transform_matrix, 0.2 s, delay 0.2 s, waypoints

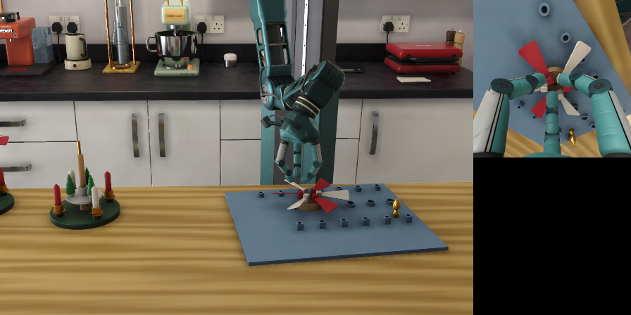R 313 294 85, 0 0 -100, -93 37 0, 21, tips 0 -19 152, 16 9 152, -17 10 152. Base. Camera 1368 996 600, -71 -61 -35, -65 76 1
matrix: -0.375 -0.927 0.001 0.313 -0.927 0.375 0.003 0.294 -0.003 0.000 -1.000 0.085; gripper: 0.021; thumb: 0.000 -0.019 0.152; index: 0.016 0.009 0.152; middle: -0.017 0.010 0.152
base: 0.000 0.000 0.000

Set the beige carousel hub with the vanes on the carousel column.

matrix: -0.362 -0.932 0.002 0.302 -0.932 0.362 -0.001 0.325 0.000 -0.002 -1.000 0.074; gripper: 0.022; thumb: 0.000 -0.018 0.152; index: 0.017 0.010 0.152
base: 0.000 0.000 -0.002
